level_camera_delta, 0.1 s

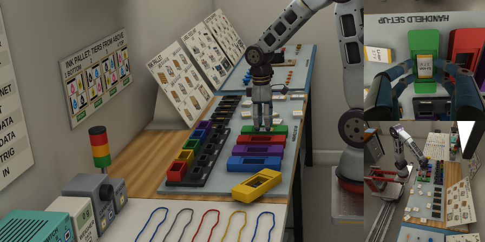R 218 652 1736, 0 100 0, -27 0 -96, 40, tips 18 -28 146, 18 28 146, -18 28 146, -18 -28 146. Base. Camera 1506, -4 33 94, 99 11 0

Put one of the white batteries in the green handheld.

R500488501500501500499t500500500i500500500m500500500r500499501
